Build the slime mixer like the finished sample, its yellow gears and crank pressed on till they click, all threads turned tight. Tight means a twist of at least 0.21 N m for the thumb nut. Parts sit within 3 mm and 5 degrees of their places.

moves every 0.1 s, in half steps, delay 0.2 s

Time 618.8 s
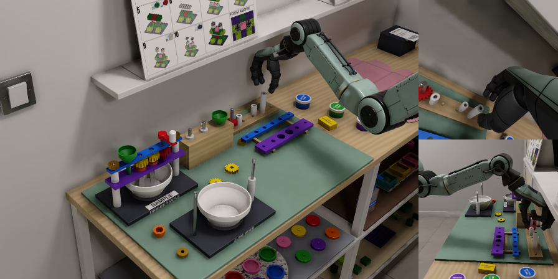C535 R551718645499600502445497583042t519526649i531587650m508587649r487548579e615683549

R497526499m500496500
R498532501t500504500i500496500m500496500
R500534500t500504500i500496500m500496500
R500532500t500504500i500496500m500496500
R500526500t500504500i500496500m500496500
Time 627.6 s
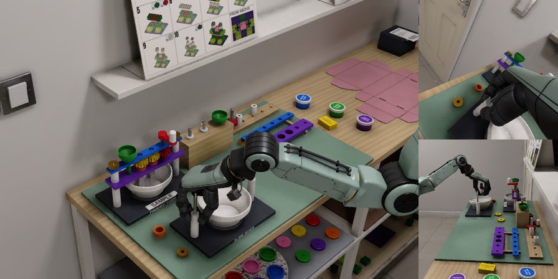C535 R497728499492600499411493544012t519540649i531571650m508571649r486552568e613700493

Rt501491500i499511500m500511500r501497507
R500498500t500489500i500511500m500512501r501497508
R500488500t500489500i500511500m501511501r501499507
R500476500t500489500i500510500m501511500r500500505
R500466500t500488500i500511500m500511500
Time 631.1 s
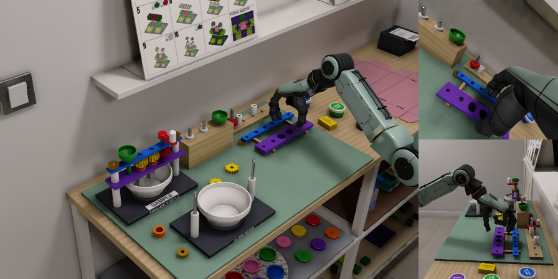C535 R566731609498600501431498573066t519513649i531598650m508599650r487549579e632702519

hold
R498514501502502499500t500502500i500498500m500498500
R498528501t500506500i500495500m500495500
R499534498i500495500
R500532500t500505500i500495500m500495500
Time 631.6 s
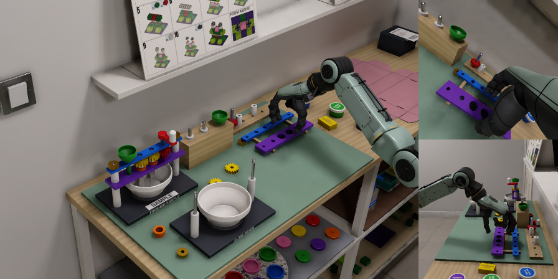C535 R565734609499600502432498573064t519514649i531597650m508598650r487549579e633702518

R500530500t500504500i500495500m500495500
R500524500t500504500i500495500m500495500
R500514500t500504500i500495500m500495500
Rt500504500i500495500m500495500
R500500500t500504500i500495500m500495500
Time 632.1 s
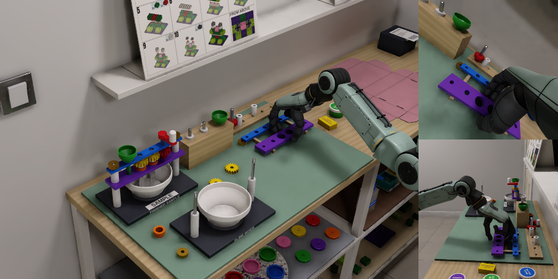C535 R565742609499600502432498573048t520522649i531589650m508589650r487549579e634702517

Rt500504500i500495500m500495500
Rt500501500i500499500m500499500
Rt500507499i499497499m500497499r500500499
Rt501514498i499495499m500495498r500500496
Rt501518496i499492498m500492497
Rr500500496
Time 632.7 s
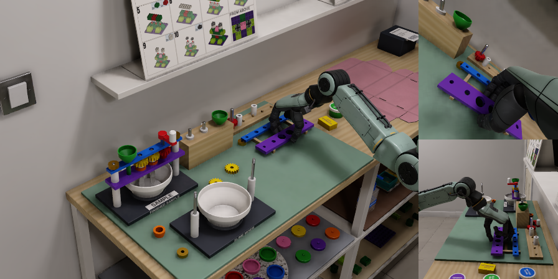C535 R565742609499600502432498573040t519525649i530584650m508585650r487549578e634702517

Rt501518496i499490498m499490497r500500497
Rr500500497
Rr500500497
Rr500501497
R500494500
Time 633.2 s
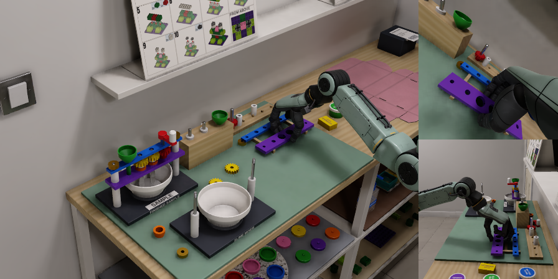C535 R565742609498600502432498573039t519526649i530584650m508584650r487549572e634702517

R499486498r500501497
R492470488
R486456474
R474448452r499502499
R465446434
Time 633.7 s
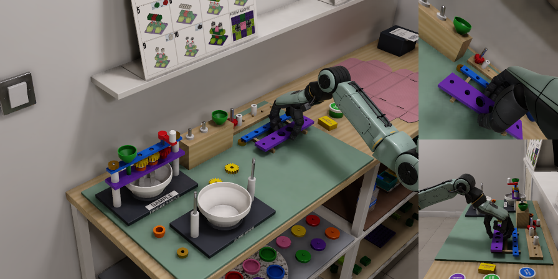C535 R564736606498600502432497573039t519526649i530584650m508584650r487550569e633702516

R459444424
R457444425
R458446427
R459446424
R459446424
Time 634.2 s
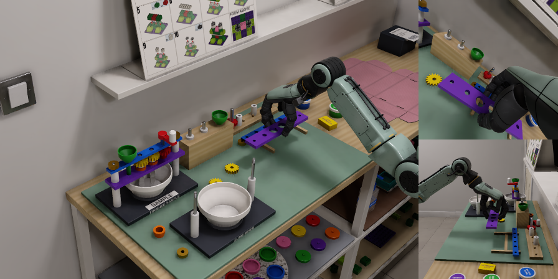C535 R553721587498600503432497573039t519526649i530584650m508584650r486552568e631703511

R458448423
R457452421
R454456420
R453462419
R452470414
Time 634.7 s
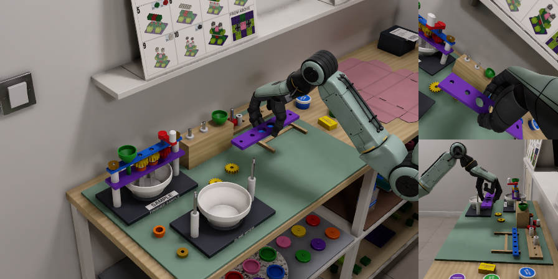C535 R542707565498600503432497573039t519526649i530584650m508584650r486552568e625702508

R452474414
R454480413
R453486411
R451488413
R451490413
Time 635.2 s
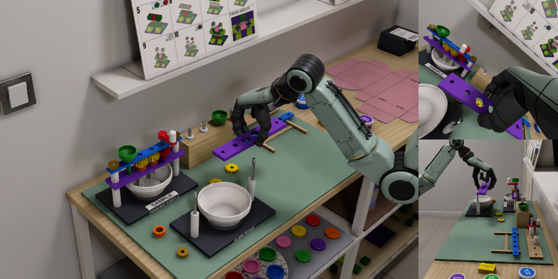C535 R529701542498600503432497573039t519526649i530584650m508584650r486552568e616701503

R451492413
R455496415
R459500424
R474516452
R491528482
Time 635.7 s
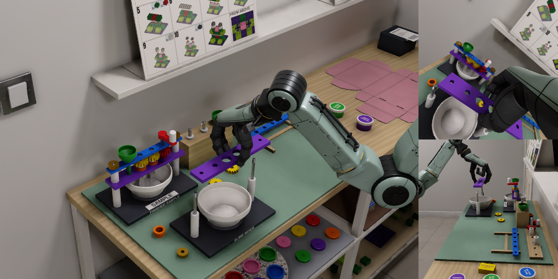C535 R516700518499600503432497573039t519526649i530584650m508584650r486552568e607698496

R499522498
hold
hold
hold
R502508499
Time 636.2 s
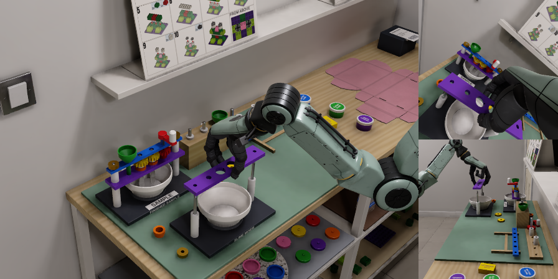C535 R515704516499600502432498573039t519526649i530584650m508584650r486552568e609698495

R502516499
R502518499
R500516500
R500512500498500501500
R500510500
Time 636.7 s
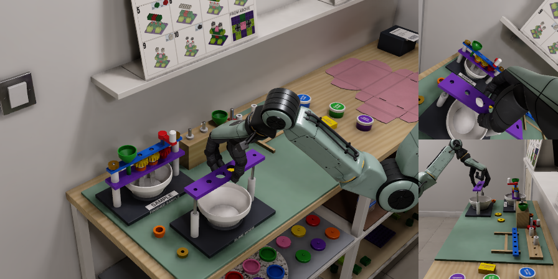C535 R515708516499600502432498573039t519526649i530584650m508584650r486552568e611699495

R501506502
hold
hold
hold
R499524498
R500548500
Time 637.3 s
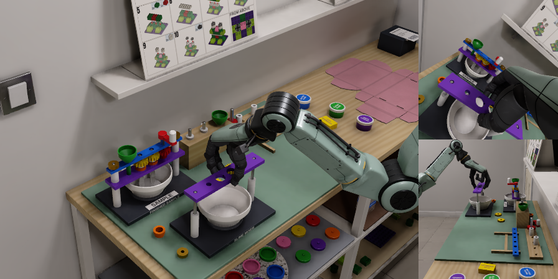C535 R515709516498600501432498573039t519526649i530584650m508584650r486552568e612699495

R502558499
R500552500
R500540500
R500522500
hold
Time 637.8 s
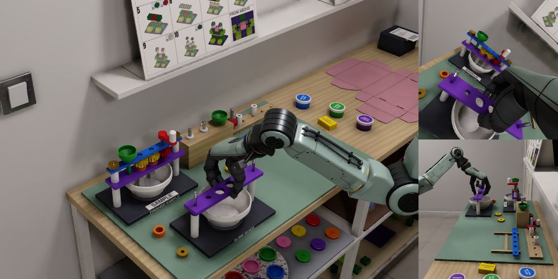C535 R515722516498600501432498573039t519526649i530584650m508584650r486552568e618701495

R500502500
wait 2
Rt500514497i500493498m500493498
Rt500505499i500498499m500498499
Rt500499500i500501500m500501500
hold
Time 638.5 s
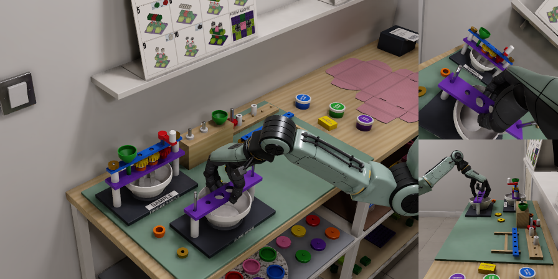C535 R515723516498600501432498573039t519526649i531584650m508584650r486552568e618702495

Ri500501500m500501500
Rt500499500i500501500m500501500
Rt500497500i500503500m500503500
Rt500495500i500506500m500506500r500498503
Rr501497507
Rt500499500r501497508
Rr500499507
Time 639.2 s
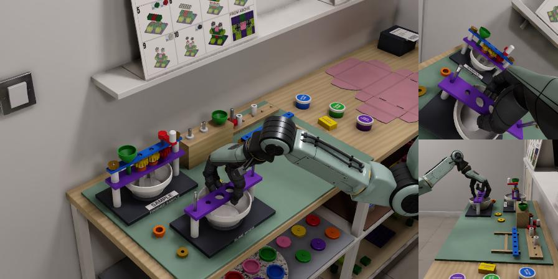C535 R515724516498600501432498573050t519521649i531590650m508590650r486551570e618702495

R500492500r500500505
R500484500r500500503
R500476500
R497472499
R479472501502504499500r500500501
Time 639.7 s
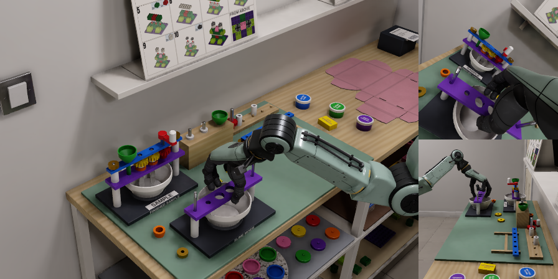C535 R515721516498600501432498573052t519520649i531592650m508592650r487549579e617701495

R455474500500508500500
R426486500500514500500
R405498499500518500500
R398504496500518500500
R402508491501518502500
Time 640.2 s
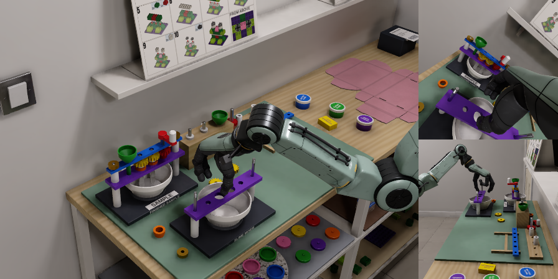C535 R503716516498600502438498579052t519520649i531592650m508592650r487549580e601695494

R415514478501518502500
R427522468501518502500
R439530461501518502500
R458544446501518502500
R479556442501514502500
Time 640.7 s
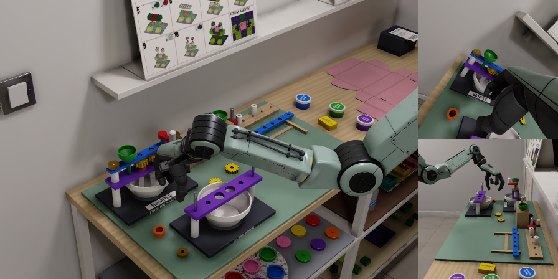C535 R479720511499600502453498588052t519521649i531592650m508592650r487549580e580681490

R492554462
R499540487499502503500
R502520499
R501506502
hold
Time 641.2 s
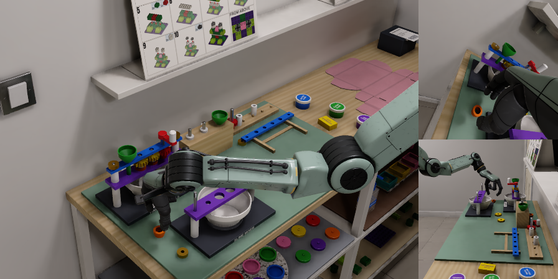C535 R475732501499600503460497592052t519521649i531592650m508592650r487549580e577677485

hold
R500514500t500502500i500498500m500498500
R500526500499500498500t500505500i500495500m500495500
R501534502
R498534501t500505500i500496500m500495500
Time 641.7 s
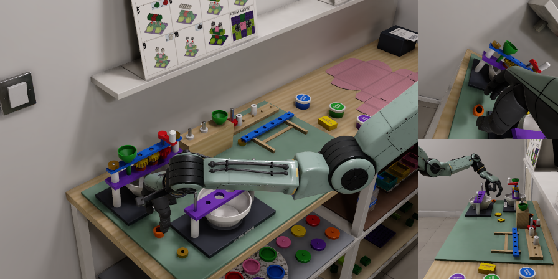C535 R475734501499600503460497592051t519521649i531591650m508591650r487549580e577677485

R500530500t500504500i500496500m500495500
R500522500t500504500i500496500m500495500
R501512502t500504500i500496500m500495500
Rt500504500i500496500m500495500
Rt500504500i500496500m500495500
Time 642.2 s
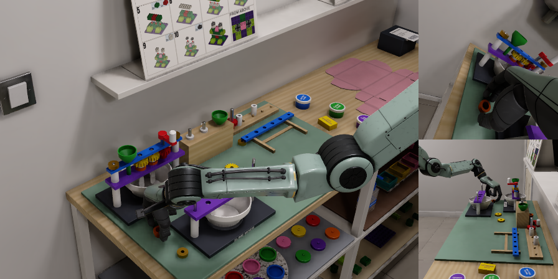C535 R475742502499600502460498592036t519528649i531584650m508583650r487549580e576677485

R502500499t500504500i500496500m500495500
Rt500505500i500496500m500495500
Rt500505500i500496500m500495500
Rt500499500i500496500m501500500
Ri500496500
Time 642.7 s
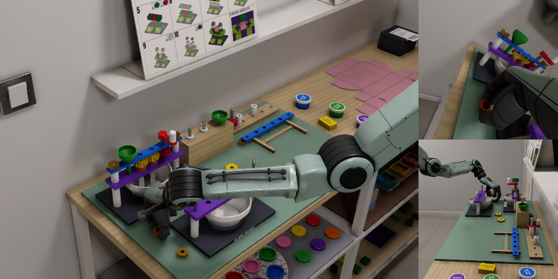C535 R475742502499600502460498592024t520533649i531577650m508576650r487549580e576677485

Rt500504499i499500500m500498499
Rt501510498i500500499m499495499r500500498
Rr500500496
Ri500498499
Rt500508498i499497499m500495498r500500496
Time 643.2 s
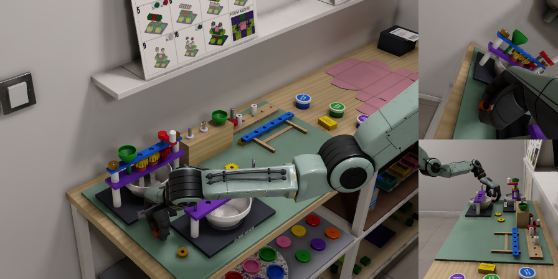C535 R475742502499600502460498592022t520534649i531576650m508575650r487549579e576677485

R498494501r500500497
R499486503r500500497
R506470510500498500500t500508498r500501497
R513454520500496500500t500509498r500501497
R525444536500494500500i500497500m500494498r500501497
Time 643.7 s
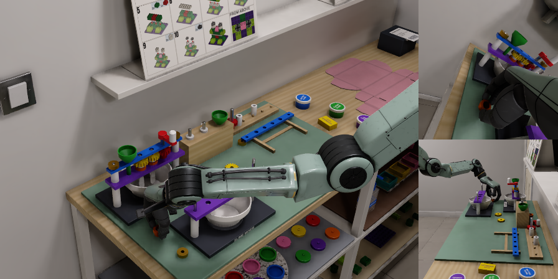C535 R475740502499600502460498592022t520535649i530576649m508575650r487549573e577678486

R536440548500494500500t500511497i500496499m500493497r500501497
R548442550500492500500r500501497
R559442548502492499500
R571446540501492497500r500501499
R580450532499492498500
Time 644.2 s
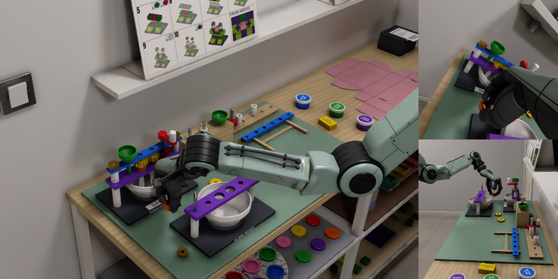C535 R484724513498600502454497589021t520535648i531575649m508575650r487551568e588687492

R587460521499492498500
R593466512501492497500
R594476502501492497500
R590488497501492497500
R564506497
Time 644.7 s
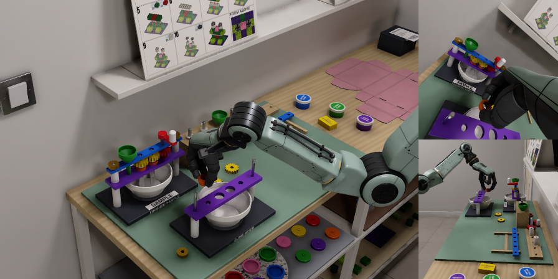C535 R507712519498600502448497585021t520535648i531575649m508575650r487551568e606697495

R531526497501498497500
R509528499
hold
hold
hold
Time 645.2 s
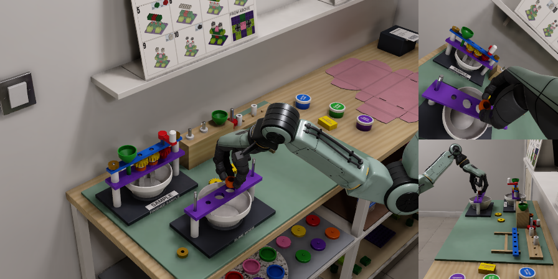C535 R519715519499600502445497583021t520535648i531575649m508575650r487551568e615700495

R502502499504500502500
R501504497508500505500
R501506497509500504500
R501504497509500504500
R502506499509500504500
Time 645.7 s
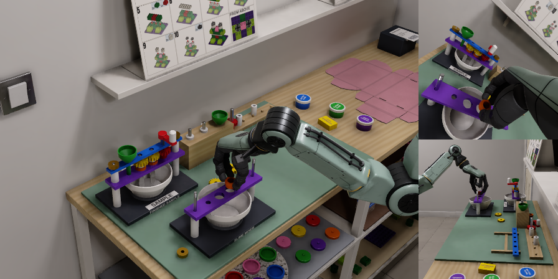C535 R519716519497600506445493583021t520535648i531575649m508575650r487551568e617701494

R502506499509500504500
R501506497509500504500
R501504497508500505500
R500506500
R500508500
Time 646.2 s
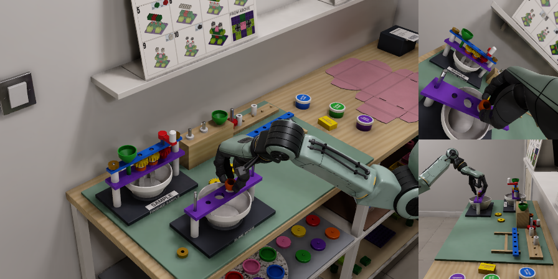C535 R519717518494599515445484582021t520535648i531575649m508575650r487551568e620702493

R502506499
R502504496
R500502500495500496500
R498500504487500491500
R496500505484500489500t499510498
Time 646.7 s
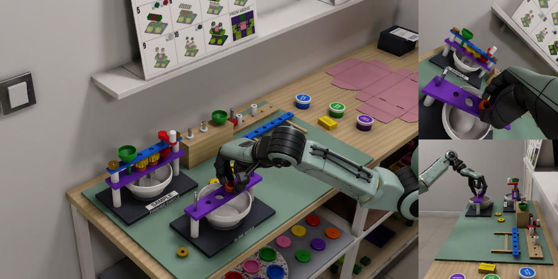C535 R519719518494599515445484582021t520535648i531575649m508575650r487551568e621702493

R495502508485500491500
R498504504491500494500
hold
R502502499
hold
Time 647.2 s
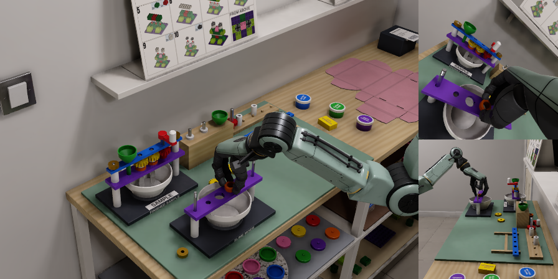C535 R518720519501600504445497583021t519535649i531575649m508575650r487551568e616701494

hold
hold
Rt500505499i500499500m500496499
Rt501500500i500500501m500499500
Rt500499500i500501500m500501500
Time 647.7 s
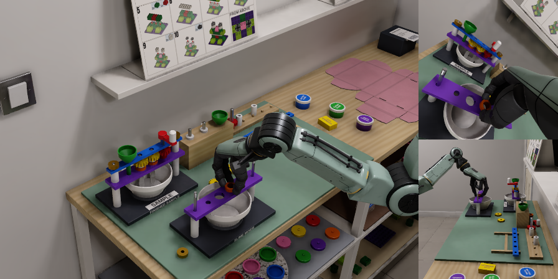C535 R519720519501600504445497583021t519535649i531575649m508575650r487551568e616701494

hold
Rt500499500i500502500m500501500
Rt500499500i500502500m500501500
Rt500495500i500506500m500506500r500500501
Rt500494499i500510500m500510499r500498505
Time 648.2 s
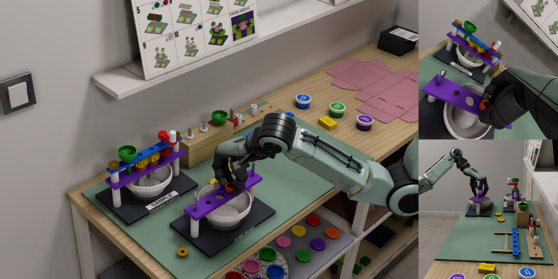C535 R519720519501600504445497583025t519533649i531577649m508577650r487551568e616701494

Rt500496500r500499506
Ri500503501m500503500r500499506
Rr500499506
Rt501500500r500498505
R500496500r500499504
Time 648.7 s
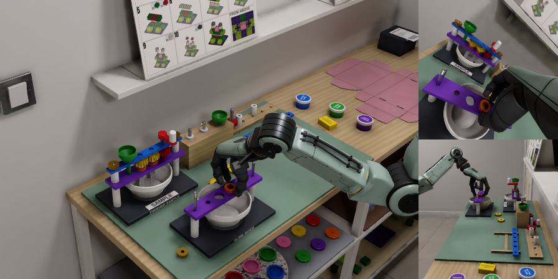C535 R519720519501600504445497583040t519527649i531586650m508586650r487550574e616701494

R500488500
R500482500
R500478500
R493470504500504500500
R482460509497510502500
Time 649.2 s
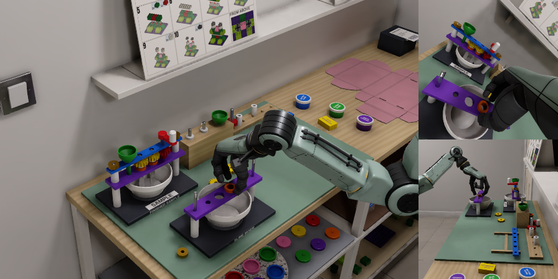C535 R519717519501600504445497583039t520527649i531585650m508585650r487549579e615700494

R468454516496518505500
R452454526494526506500
R444454531491532508500
R442452532491536508500
R442454532493536507500
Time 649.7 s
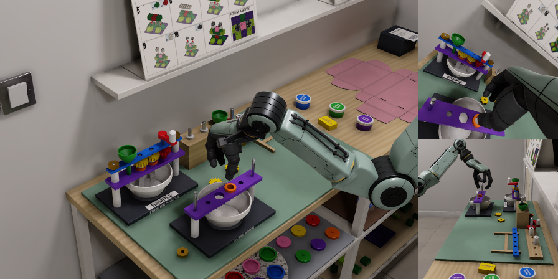C535 R510706523497600501459498591039t520527649i531585650m508585650r487549579e599694496

R442454532494534509500
R443456529492534510500
R443460529492534510500
R444466531492534510500
R442472532492534510500
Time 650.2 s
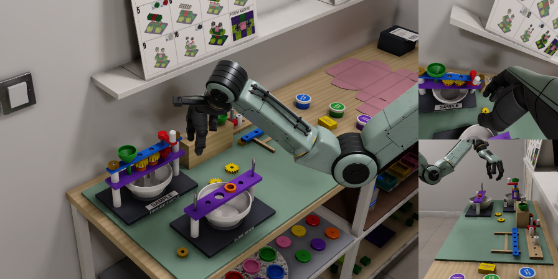C535 R494693531488599495492504600039t520527649i531585650m508585650r487549579e578679500

R443480529494534509500
R446486527494532509500
R454492525494528509500
R467496519495520508500
R480500510498512504500
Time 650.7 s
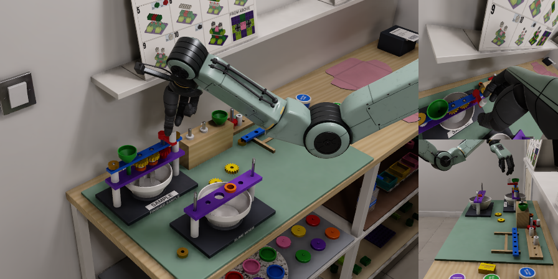C535 R478688539479597493523512597039t520527649i531585650m508585650r487549579e564663504

hold
hold
hold
R512506507502492499500t500497500i500503500m500503500
R525512513503484498500t500494500i500506500m500506500
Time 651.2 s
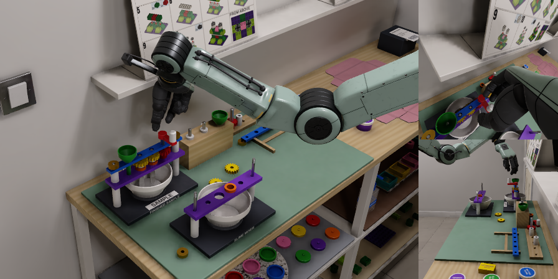C535 R474688541476597493530514594039t520527649i531585650m508585650r487549579e562660505

R536520520505476497500t500491500i500509500m500509500
R544522524507470496500t500489500i500511500m500511500
R549526525507468496500t500488500i500511500m500511500
R548528526506466494500t500490500i500509500m500509500
R545528530506466494500m500506500
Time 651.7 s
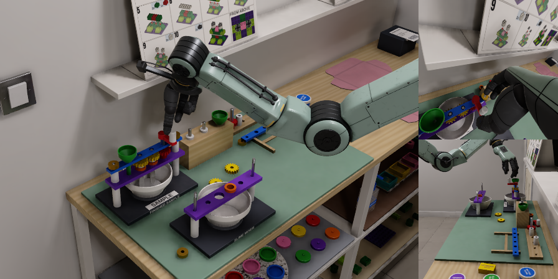C535 R483692546480598493511509599061t519517649i531596650m508596650r487549579e573673507

R540526534507466496500
R536528538508466495500
R532528543507468493500
R527528547506468494500
R523526551507466496500
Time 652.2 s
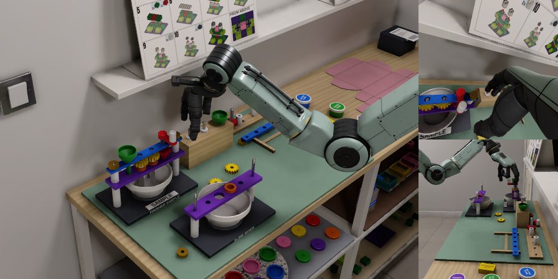C535 R495700555488599494478503598076t519509649i531603650m508604650r487549579e586684511

R522526557507466496500
R517526560507468496500
R514526562507468496500
R512528563508466495500
R509534563507470496500
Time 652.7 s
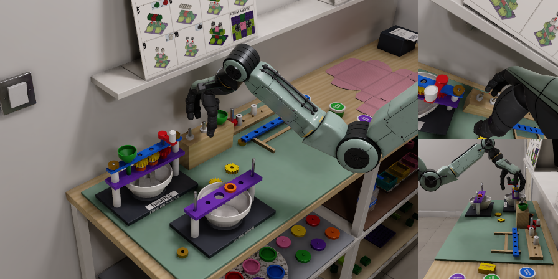C535 R501707570495600497449500586076t519509649i531603650m508604650r487549579e594688518

R503538557505474497500
R495536541504484500500
R489532524
R491520508
hold
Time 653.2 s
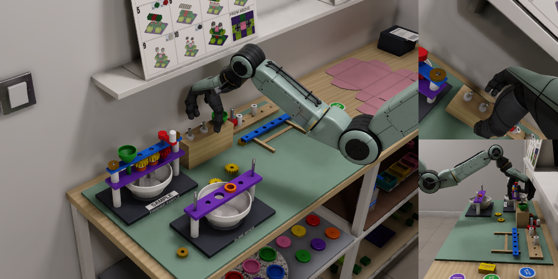C535 R501716585498600501430498572076t519509649i531603650m508604650r487549579e597687524

hold
hold
R499512503
R499526506
R498534504
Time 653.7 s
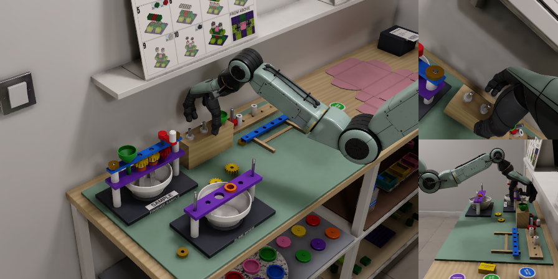C535 R501718585498600502431497572076t519509649i531603650m508604650r487549579e597688524

R499534503
R500530500502502499500
R500526500
R500514500500500500500
hold
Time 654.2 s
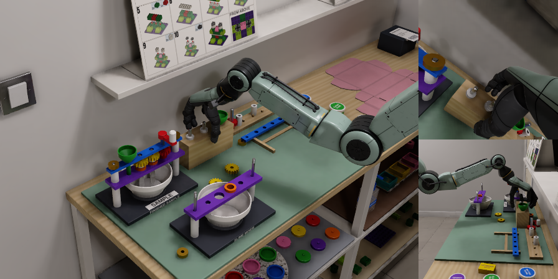C535 R500727586499600502431498573076t519509649i531603650m508604650r487549579e598688524

hold
hold
hold
Rt500504500i500498500m500496500
Rt500505500i500496500m500495500
Rt500505500m500495500
